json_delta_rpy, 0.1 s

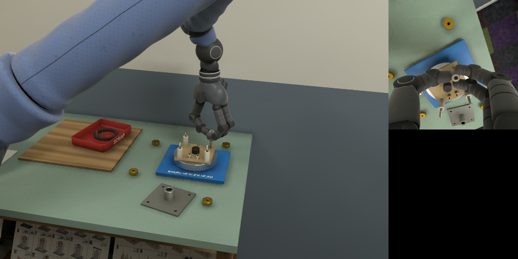R 455 -763 85, -5 -6 -100, -77 -63 7, 1, tips 0 -13 158, 15 11 160, -15 9 159. Base. Camera -599 -508 620, 89 -17 -43, -17 -98 4

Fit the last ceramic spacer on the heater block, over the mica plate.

{"arm": {"position": {"x": -0.2, "y": 0.2, "z": -6.1}, "grip": 0.00}}
